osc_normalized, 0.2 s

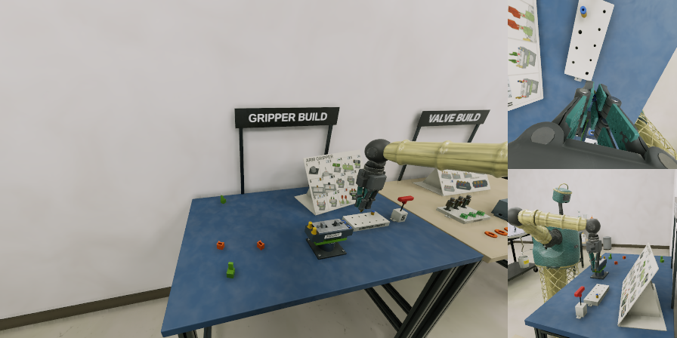R 722 -478 150, 0 -1 -100, -99 -17 0, 8. Base. Camera 143 -4 559, 92 -3 -39, -3 -100 0

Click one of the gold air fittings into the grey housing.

[-0.208, 0.245, 0.055, 0.000, 0.000, 0.000, 1.00, 0.000, 0.000, 0.000]
